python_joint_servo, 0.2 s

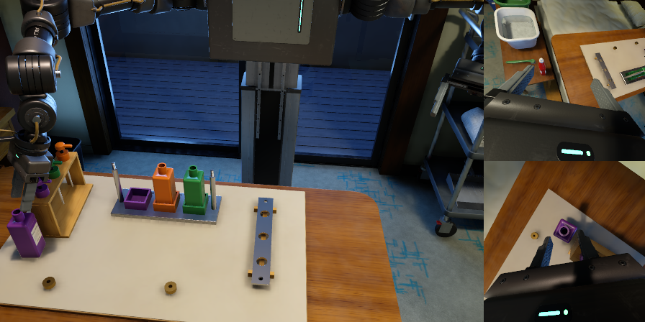R joints 94 46 -107 72 -68 -17 -22, 655 -507 172, 32 -29 -90, -67 -74 0, 48. L joints 58 93 -45 129 -50 -1 -75, 480 428 346, 69 -34 -64, -42 -91 3, 110. Torso joints 783. Base. Camera 1289 56 820, -79 -9 -61, -12 99 1
right.servo_j([1.646, 0.807, -1.862, 1.265, -1.195, -0.295, -0.388])
right.gripper.move(0.048)
left.servo_j([1.009, 1.628, -0.782, 2.246, -0.866, -0.014, -1.307])
left.gripper.move(0.110)
torso.move(0.783)
base.move(0.000, 0.000, 0.000)

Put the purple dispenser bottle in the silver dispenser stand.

right.servo_j([1.637, 0.804, -1.864, 1.251, -1.182, -0.293, -0.398])
right.gripper.move(0.042)
